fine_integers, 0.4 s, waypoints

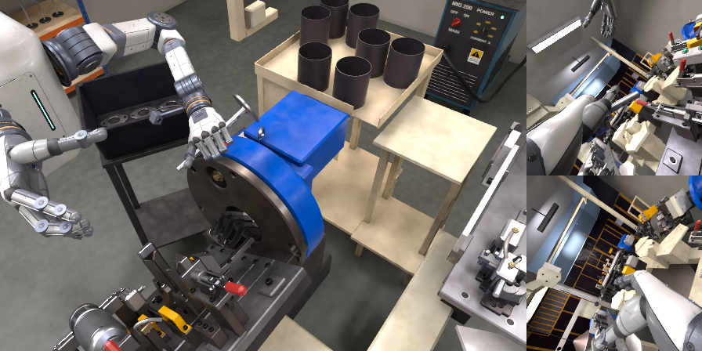R 517 -57 1530, 80 59 9, 60 -78 -18, 96, tips 15 -12 123, 21 106 124, 4 106 125, -13 107 122, -28 104 102. L 431 220 1240, 71 -18 -68, -51 54 -67, 0, tips 63 -98 79, 22 -41 58, 5 -44 64, -12 -42 58, -28 -42 55. Camera 893 -164 1887, -44 50 -75, 77 63 -3
51677,-5678,152955,-17521,-4101,-17999,9600,1492,-1201,12307,2112,10563,12425,394,10631,12533,-1256,10666,12163,-2815,10435,10224,43080,21950,124013,-10691,21854,-6873,0,6265,-9767,7866,2243,-4118,5763,490,-4399,6403,-1218,-4199,5830,-2844,-4219,5480

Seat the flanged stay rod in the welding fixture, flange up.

51639,-5721,152973,-17512,-4104,-18002,9600,1492,-1200,12307,2112,10562,12425,393,10631,12533,-1256,10666,12164,-2815,10434,10224,40764,17484,119101,-8128,23908,-4395,0,6448,-9566,8015,2245,-4278,5695,493,-4601,6057,-1279,-4395,5600,-2860,-4258,5420
